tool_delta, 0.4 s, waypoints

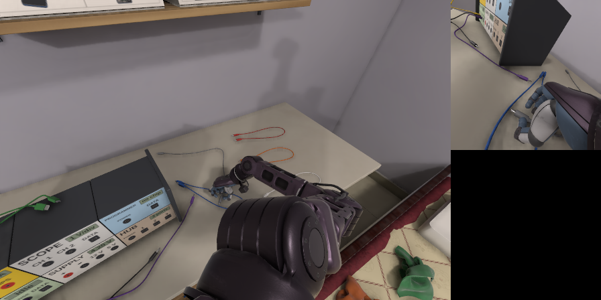R -21 629 370, -9 96 -27, -95 0 32, 11, tips 14 23 90, 14 56 92, 5 37 62, -8 34 56, -18 34 49. Base. Head -65 44. Camera 1438, 0 70 71, 100 0 0

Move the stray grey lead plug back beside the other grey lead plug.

R497501510500500500501t500501500i500500500m500500500r500500499l501500499
